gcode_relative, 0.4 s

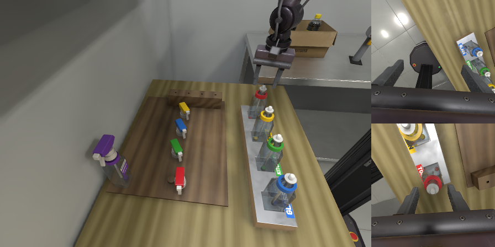R 122 -461 199, 0 0 -100, 35 -94 0, 54. L 440 -50 386, 0 0 -100, 0 -100 0, 110. Base. Camera 723 -284 562, -52 -49 -70, -67 74 -2

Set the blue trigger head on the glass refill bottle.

T1 G91 G1 X77.2 Y-17.0 Z-11.7 A0.0 B0.0 C10.2 S54.1
T2 G91 G1 X1.2 Y-1.0 Z-0.5
